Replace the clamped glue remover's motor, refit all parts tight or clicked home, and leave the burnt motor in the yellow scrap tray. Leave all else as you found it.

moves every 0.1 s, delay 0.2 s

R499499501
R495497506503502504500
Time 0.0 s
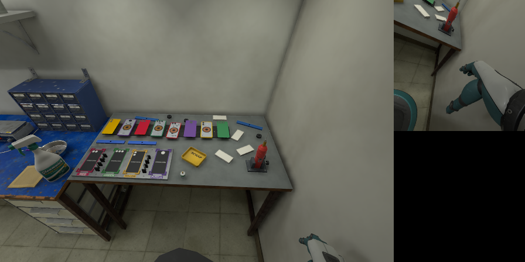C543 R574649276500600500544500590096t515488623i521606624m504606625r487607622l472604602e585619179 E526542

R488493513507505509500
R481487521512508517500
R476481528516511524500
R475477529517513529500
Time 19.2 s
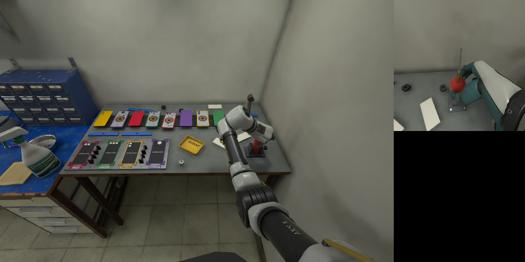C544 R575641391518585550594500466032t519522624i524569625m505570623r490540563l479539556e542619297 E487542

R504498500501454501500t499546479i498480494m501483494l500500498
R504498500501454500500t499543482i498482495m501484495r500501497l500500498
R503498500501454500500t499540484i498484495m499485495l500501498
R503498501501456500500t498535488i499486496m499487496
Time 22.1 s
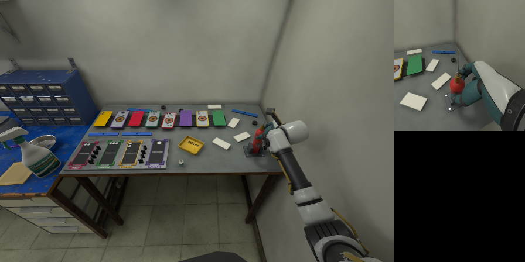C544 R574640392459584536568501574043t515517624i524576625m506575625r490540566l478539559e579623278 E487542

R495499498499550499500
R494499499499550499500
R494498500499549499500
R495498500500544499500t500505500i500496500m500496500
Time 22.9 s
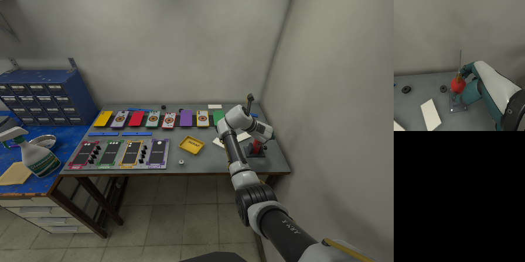C544 R575640391525584549589500455038t515519624i524573625m506573625r490540566l478539559e539616301 E487542

R501498498500491500500t503522495i499491498m499490497r500500497l501500497
R502498498500479500500t503525493i499489498m499488496
R503498498500466500500t502526493i499488498m500487497r500500497l501500497
R504498498500457501500r500500497
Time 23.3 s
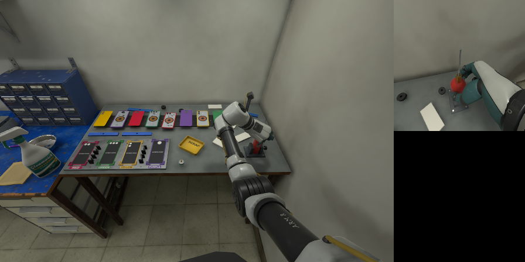C544 R575640391527584547587500450035t515522624i524571625m506572625r490540564l479539558e538614302 E487542

R505499498500452500500l501501498
R505499499501448500500i498491498r500500497l500500498
R504498500501449500500t501522494i499493498m499491497l500500498
R503498501501452500500t499518496i499495499m499494498r500501497l500500498
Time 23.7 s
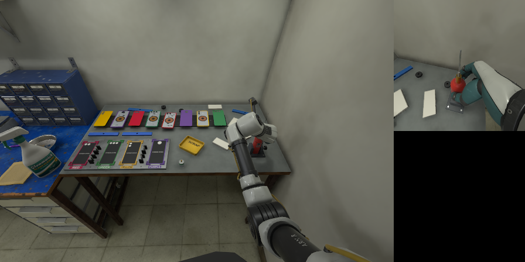C544 R575640392498584554600501503033t516521625i524569625m507570625r490540561l479540555e551626288 E487542

R502498501501455500500t499515497i499497499m500495499l500501498
R501498501500458500500t499515497m500496499r500501498
R501498502500461500500r500501498l500501499
R501498501501466500500t499517496i499495499m500494498l500501499
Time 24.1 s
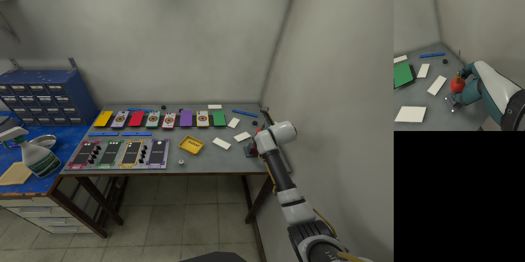C544 R575640392466584543579501561034t516521625i524569625m506570625r490541558l479540553e576625278 E487542

R501498501501474500500t499514497i500495499
R500498500500484500500t500505500i500498500m500498500r500500501
Rt500499500i500501500m500501500l500499501
R500498499500505501500t500497500i500503500m500503500
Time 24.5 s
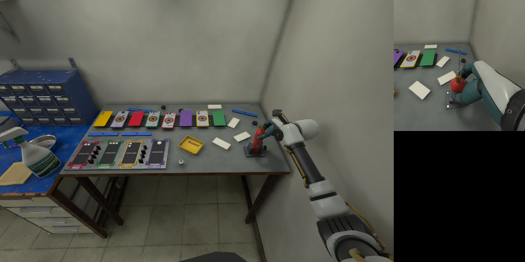C544 R574640392450584521539500592034t516521624i523571625m506571625r490542556l478541551e588616280 E487542

R499498498500516500500t500496500i500504500m500504500
R498498496500527500500i500503500m500503500
R497498496500535500500
R496498496500540500500t499500500r500498503l501499503
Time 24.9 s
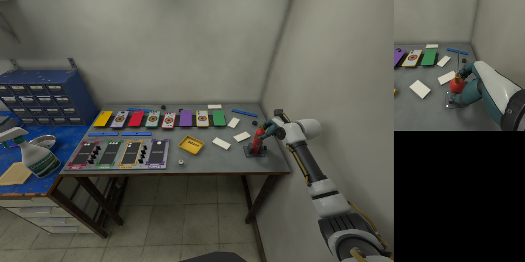C544 R575640392450584521540501592041t516517625i524573625m506574625r490541557l478540552e588616279 E487542

R495498497500542500500i500501500r500497503
R495499498500545500500t499501499r500499506
R495499499499549499500l500500505
R494499499499552499500t500501500r500500503
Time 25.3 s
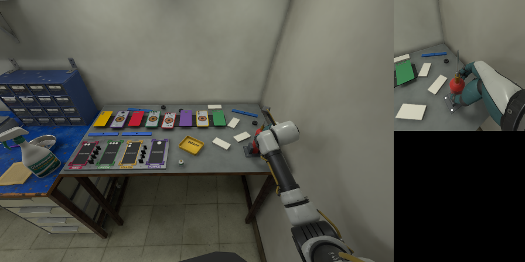C544 R575640392468584544582501558043t516516625i524575625m506576625r490540560l479539554e571626279 E487542

R494498499500550499500r500500502
R494498500500547499500t500500501i500498500m500498500r500501502l500500502
R495497500499539500500t500499500i500496500m500495500
R496497500500531500500i500496500
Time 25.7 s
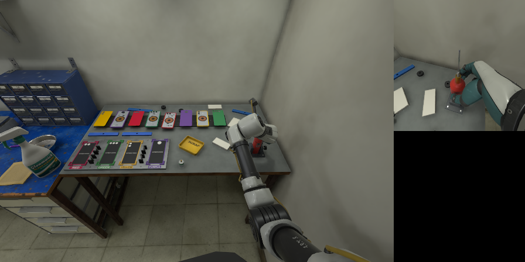C544 R575640391505584554599501490043t515517624i524576625m506576625r491539564l478539559e547624291 E487542

R498498499500520500500t500503499i500501500m500501500
R498498498500509500500t500510499i500498500m500498499r500500499l501500499
R499498498500497500500t501519497i499494499m500493498r500500497l501500497
R500498498500486500500t502526493i499488497m500488496
